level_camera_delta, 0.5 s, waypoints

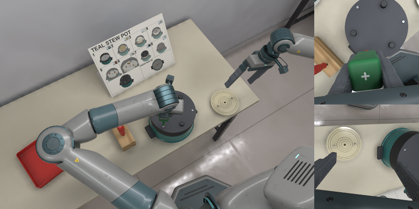R 362 959 555, -32 94 -12, -88 -34 -33, 128. L 27 941 399, 1 98 22, 100 0 -6, 42. Base. Camera 1227, 0 91 42, 100 0 0

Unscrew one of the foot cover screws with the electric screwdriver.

R499501502500500500500 L498494501499500500490 B500500500
